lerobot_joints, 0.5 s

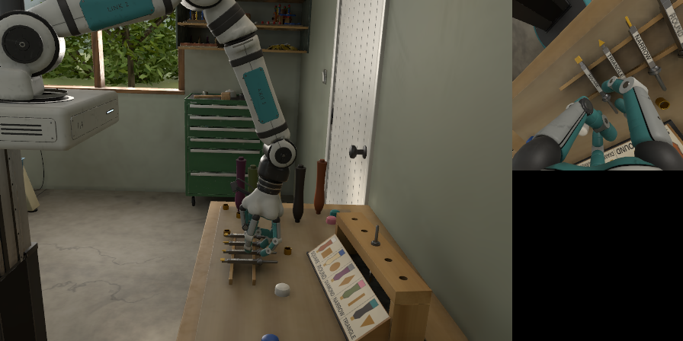R joints -16 62 95 6 36 10, 504 142 931, -24 0 -97, 97 0 -24, 54, tips 0 28 100, 23 -7 147, 23 31 146, -23 31 146, -23 -7 147. Torso joints 938. Base. Camera 494 -889 1418, 1 96 -27, 100 -1 3
{"j1.pos": -15.6, "j2.pos": 62.2, "j3.pos": 95.3, "j4.pos": 6.4, "j5.pos": 35.7, "j6.pos": 9.8, "grip.pos": 34, "thumb_x.pos": 0.0, "thumb_y.pos": 27.8, "thumb_z.pos": 100.0, "index_x.pos": 23.0, "index_y.pos": -7.3, "index_z.pos": 146.7, "middle_x.pos": 22.6, "middle_y.pos": 31.3, "middle_z.pos": 146.4, "ring_x.pos": -22.6, "ring_y.pos": 31.3, "ring_z.pos": 146.4, "little_x.pos": -22.7, "little_y.pos": -6.9, "little_z.pos": 147.0, "t1.pos": 938.1, "forward.pos": 0.0, "left.pos": 0.0, "turn_left.pos": 0.0}

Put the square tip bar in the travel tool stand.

{"j1.pos": -15.6, "j2.pos": 63.6, "j3.pos": 94.5, "j4.pos": 6.4, "j5.pos": 35.3, "j6.pos": 9.8, "grip.pos": 34, "thumb_x.pos": 0.0, "thumb_y.pos": 27.7, "thumb_z.pos": 100.1, "index_x.pos": 22.5, "index_y.pos": -7.6, "index_z.pos": 146.8, "middle_x.pos": 23.0, "middle_y.pos": 32.1, "middle_z.pos": 147.0, "ring_x.pos": -23.0, "ring_y.pos": 32.1, "ring_z.pos": 147.0, "little_x.pos": -23.4, "little_y.pos": -7.3, "little_z.pos": 147.8, "t1.pos": 938.1, "forward.pos": 0.0, "left.pos": 0.0, "turn_left.pos": 0.0}
